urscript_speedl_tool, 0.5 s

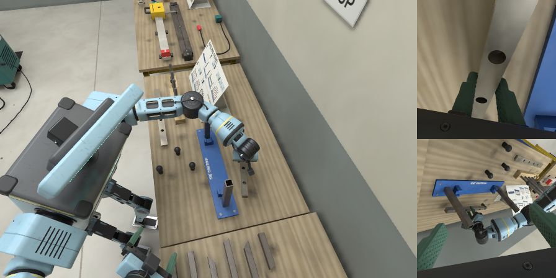R -144 708 129, 12 65 75, -77 -42 48, 110. L 175 1013 574, 3 96 28, -100 2 4, 26. Base. Camera 1088, 0 82 57, 100 0 0

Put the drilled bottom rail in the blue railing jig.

speedl(in_tool([0.000, 0.000, 0.000, 0.00, 0.00, 0.00]), a=5) # right
rq_move(0) # right
speedl(in_tool([-0.046, 0.143, -0.081, -0.13, 0.24, -0.46]), a=5) # left
rq_move(255) # left
set_base([0.000, 0.000, 0.000])
